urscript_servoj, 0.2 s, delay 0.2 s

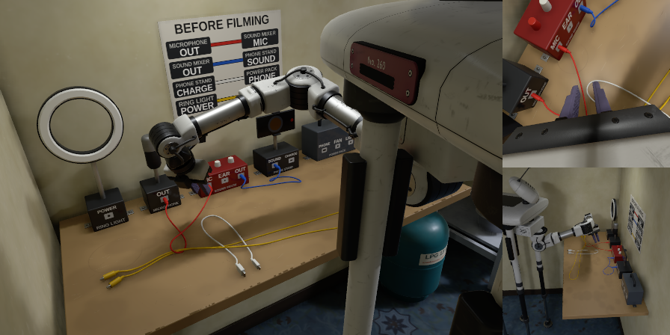R joints -21 108 -102 94 -93 100 -43, 558 445 106, 45 -23 -86, -45 -89 1, 25. Torso joints 634. Base. Camera -315 352 583, 90 -5 -44, -9 -99 -7
servoj([-0.3603, 1.8804, -1.7817, 1.6343, -1.6173, 1.7482, -0.7436])
rq_move(197)
set_torso([0.634])
set_base([0.000, 0.000, 0.0000])

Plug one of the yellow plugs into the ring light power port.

servoj([-0.5153, 1.8514, -1.7996, 1.4148, -1.3359, 1.8436, -0.2013])
set_base([0.000, 0.000, 0.0001])
